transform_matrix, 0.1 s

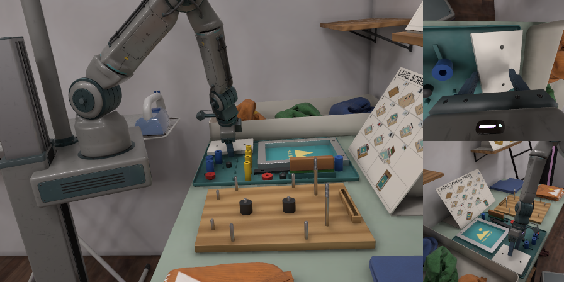R 469 103 837, 18 44 -88, 32 82 48, 70. Base. Camera 148 -1045 1256, 20 93 -32, 96 -25 -10
matrix: -0.930 0.321 0.176 0.469 0.367 0.818 0.444 0.103 -0.002 0.477 -0.879 0.837; gripper: 0.070
base: 0.000 0.000 0.000

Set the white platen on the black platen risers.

matrix: -0.930 0.311 0.197 0.469 0.368 0.790 0.489 0.103 -0.003 0.528 -0.849 0.839
